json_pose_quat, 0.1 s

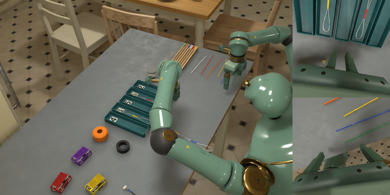R 504 -219 51, 0 0 -100, 0 -100 0, 110. L 628 111 62, 6 1 -100, 12 -99 0, 24. Camera 51 844 1032, 49 -52 -70, -76 -64 -6
{"right": {"position": [0.504, -0.219, 0.051], "rotation": [0.000, -1.000, 0.000, 0.000], "gripper": 0.110}, "left": {"position": [0.628, 0.111, 0.062], "rotation": [0.003, -0.998, -0.062, -0.030], "gripper": 0.024}}

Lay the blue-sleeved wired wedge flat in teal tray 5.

{"right": {"position": [0.504, -0.218, 0.051], "rotation": [-0.003, -1.000, 0.000, -0.001]}, "left": {"position": [0.573, 0.125, 0.057], "rotation": [0.002, -0.998, -0.056, -0.016]}}
